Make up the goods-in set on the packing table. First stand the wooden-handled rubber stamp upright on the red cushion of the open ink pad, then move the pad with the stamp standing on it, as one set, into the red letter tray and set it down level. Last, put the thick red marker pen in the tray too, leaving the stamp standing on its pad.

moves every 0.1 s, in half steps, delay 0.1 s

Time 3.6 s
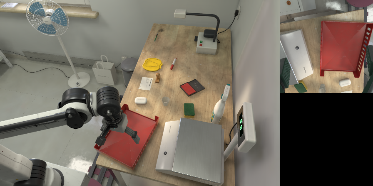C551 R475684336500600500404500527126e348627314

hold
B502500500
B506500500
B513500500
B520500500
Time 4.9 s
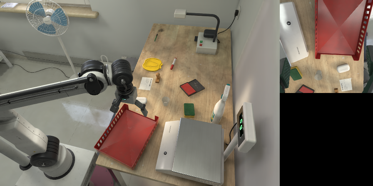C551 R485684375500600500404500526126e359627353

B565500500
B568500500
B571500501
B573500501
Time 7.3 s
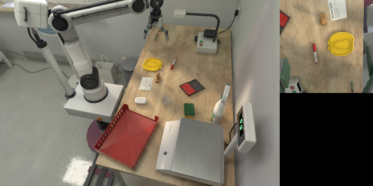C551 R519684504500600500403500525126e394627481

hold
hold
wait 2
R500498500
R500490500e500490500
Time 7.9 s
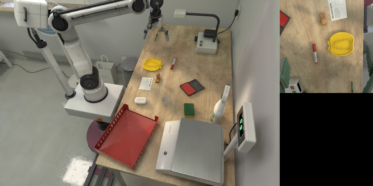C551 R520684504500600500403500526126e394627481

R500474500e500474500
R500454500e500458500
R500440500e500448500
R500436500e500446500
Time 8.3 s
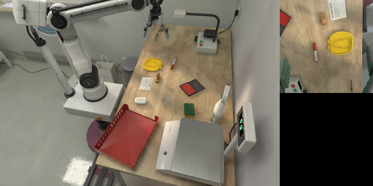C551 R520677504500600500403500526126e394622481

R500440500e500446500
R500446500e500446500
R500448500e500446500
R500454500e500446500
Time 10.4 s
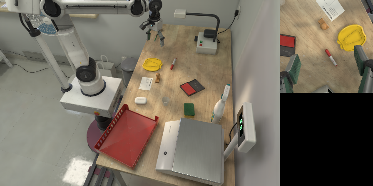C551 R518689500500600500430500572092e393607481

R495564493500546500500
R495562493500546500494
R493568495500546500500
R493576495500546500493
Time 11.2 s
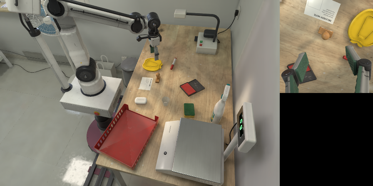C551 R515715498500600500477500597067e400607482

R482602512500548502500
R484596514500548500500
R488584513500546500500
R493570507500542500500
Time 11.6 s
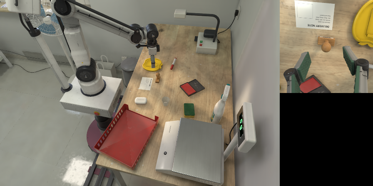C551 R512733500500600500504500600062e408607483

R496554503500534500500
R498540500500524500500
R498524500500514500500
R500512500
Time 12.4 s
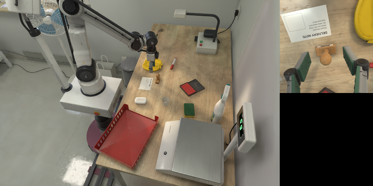C551 R512743501500600500524500597062e414608485

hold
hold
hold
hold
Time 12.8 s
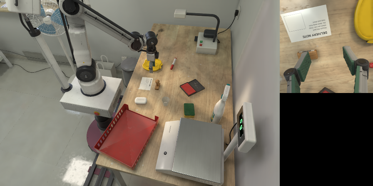C551 R512743501500600500524500597062e414608484

R504502482
R511502463502500500496
R521504432
R528508407500502500493
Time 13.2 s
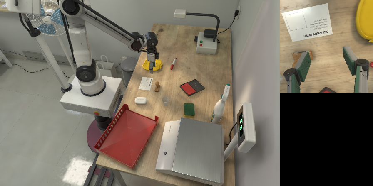C551 R513743497500600500524500597058e415608484

R530522393
R530538395
R520560422
R514574453
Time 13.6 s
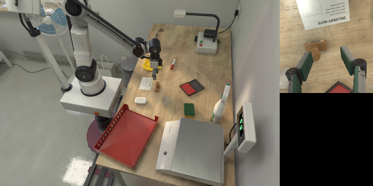C551 R518747481500600501525499597054e424610481

R505572480
R503558494500500500497
R500536498
hold
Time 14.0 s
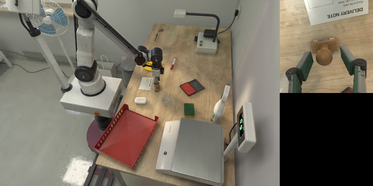C551 R519758477500600500525500597051e434612480

hold
R500500500498500500460
R500500500498500500460
R500500500500500500460
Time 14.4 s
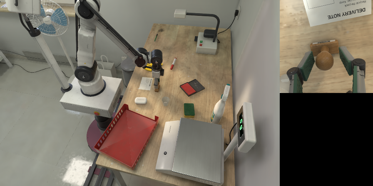C551 R519759477500600500525500597045e435612480

R500500500500500500467
R500500500
hold
hold
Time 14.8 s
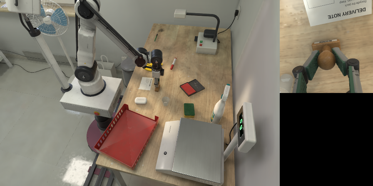C551 R519759477500600500525500597024e435612480

hold
R500484500
R504466501500496500500
R525446497500486500500
R549438494500476500500
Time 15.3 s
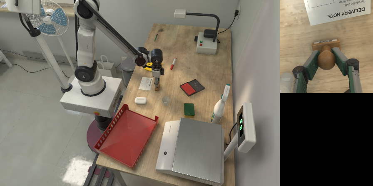C551 R519756477500600500524500597023e431611481

R572446489500466500500
R584462489500460500500
R599478487500454500500
R613488484500454498500
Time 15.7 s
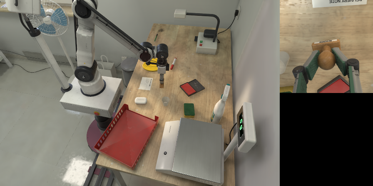C551 R531748475500600500505500600023e435613480

R623494482500454498500
R629498483500454498500
R627500482500454498500
R619502483500454498500
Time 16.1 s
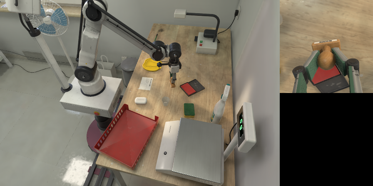C551 R551747473500600500478500598023e450619479

R605502485500458498500
R592504488500464498500
R576508490500474500500
R558510491500484500500
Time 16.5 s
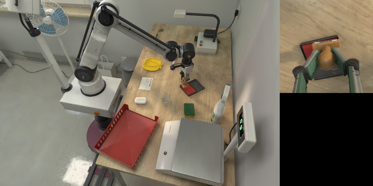C551 R568747471500600501456499590023e461625478

R535508494
R516504498
R506500501
hold
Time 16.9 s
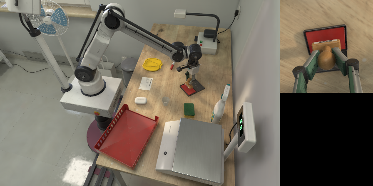C551 R574748470499600501451499587023e465628477

hold
hold
R500512500
R500522500
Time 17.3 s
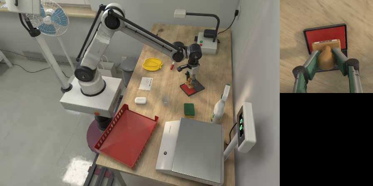C551 R574748470500600501452499587023e465628477

R500532500
R500532500
R500530500
R500526500498500498540
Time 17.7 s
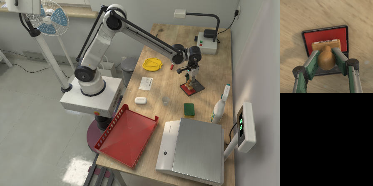C551 R574754470500600501452499587023e467630477

R500516500498500498540
R500506500500500500540
R500502500500500500540
R500500500500500500540
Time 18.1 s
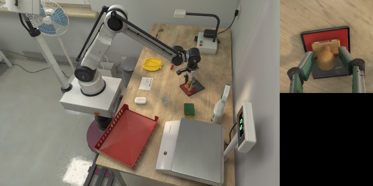C551 R574756470500600500452500587061e468630477

R500500500500500500540
R500500500500500500540
R500500500500500500536
hold
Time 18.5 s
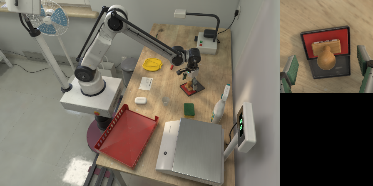C551 R574756470500600500452500587118e468630477

hold
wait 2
R506516503
R509534505500502500500
R517556508500504500500
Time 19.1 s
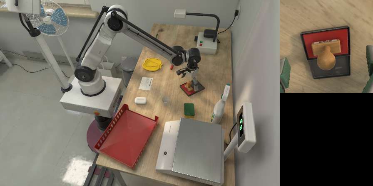C551 R575757470501600500452500587126e469631477

R519570509500506500500
R513566508
R508554503
R502532502
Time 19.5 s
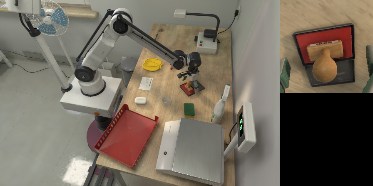C551 R577767472500600500454500589126e476637478

R500516500
hold
R500502500500500500460
R500500500500500500460
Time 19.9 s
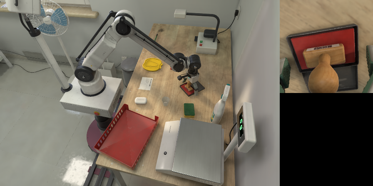C551 R577770472501600500454500589126e477638478

R500500500500500500460
R500500500500500500460
R500500500500500500460
R500500500500500500490
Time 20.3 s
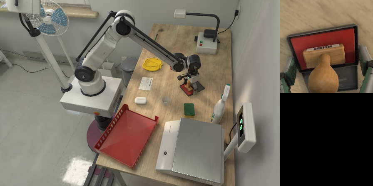C551 R577770472500600500454500589106e477638478

R500500500500500500490
R500500500500500500490
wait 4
R500486500
R500470500
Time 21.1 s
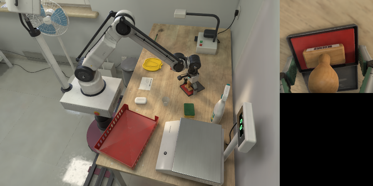C551 R577770472500600500454500589106e477638478

R496442497500496500500
R491420493500492500500
R478402483500488500500
R460392469500484500500
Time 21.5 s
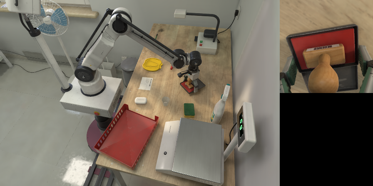C551 R576759471500600500451500587106e470632478

R436402451500482500500
R416422435500480500500
R401450425500482500500
R394472418500482502500
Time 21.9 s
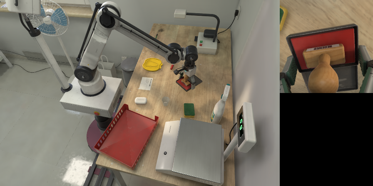C551 R564745461501600500442500581106e456622475

R388488415500484502500
R386496413500484502500
R386498413500486502500
R386498413498486502500
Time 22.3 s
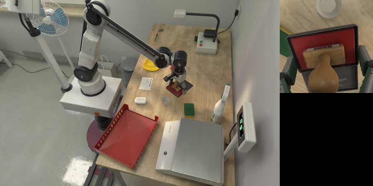C551 R546743447501600501435500576106e443616471

R388500413498486500500
R388500413498486500500
R386500413500486500500
R386500413500486502500
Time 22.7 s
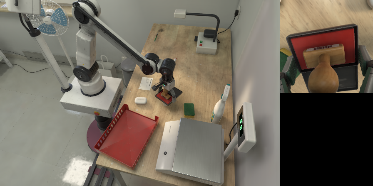C551 R528743432501600501429500570106e432612469

R386500413500484502500
R386500413498484502500
R386500413498484502500
R386500413498486502500
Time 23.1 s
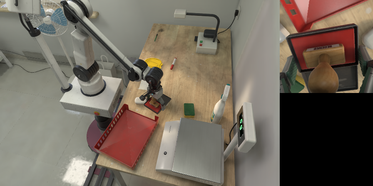C551 R509743417501600501423500563106e423610468

R388500413498486502500
R388500413498486502500
R388504413498484502500
R390510413500482502500
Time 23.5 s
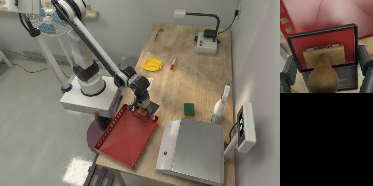C551 R493743404501600500418500557106e417609468

R401520423500484502500
R418528435500486502500
R443534454498490502500
R465534471
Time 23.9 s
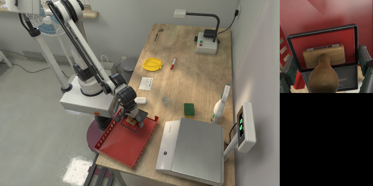C551 R476748391501600501413500549106e415609464

R484526486
hold
hold
hold
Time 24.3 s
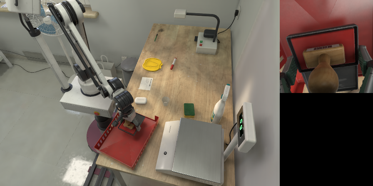C551 R474751389500600500412500548106e417610461

hold
R500514500500498500500
R500530500
R500554500
R500572500
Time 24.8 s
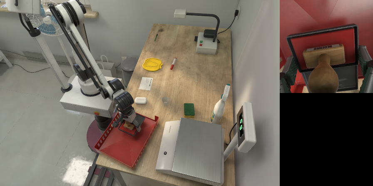C551 R474755389500600500412500548106e419611458

R500574500
R500568500
R500550500
R500538500500498500520
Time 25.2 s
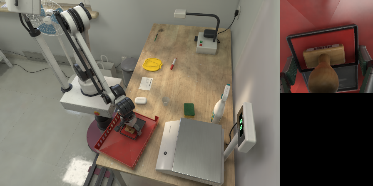C551 R474767389500600500412500548106e426615449

R500522500
hold
hold
hold
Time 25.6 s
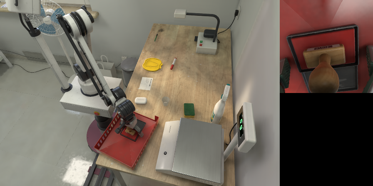C551 R474769389500600500412500547126e428616447

hold
R500482500
R500460500
R500424500
R502398502
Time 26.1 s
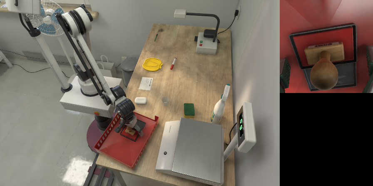C551 R474764389500600500412500547126e424614451

R508384515
R519386537500500500490
R538412567
R556444596500498500485
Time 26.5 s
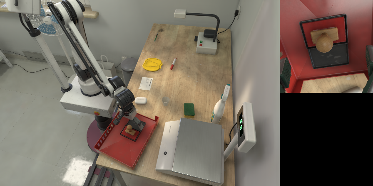C551 R477746394500600500412500547116e414609466

R567472618500496500500
R572488626500496498495
R572496628
R572498628502496498494
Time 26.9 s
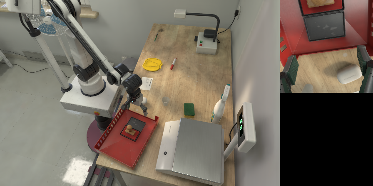C551 R486742411500600499411500545105e410608473

R572500628
R572500628502496500494
R572500628
R574500629502498498494
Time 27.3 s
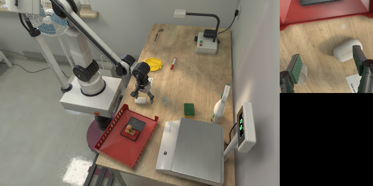C551 R499742435499600499410500544093e410607477

R574500629502498498500
R574500629502496498494
R574500631
R574500631502496498495
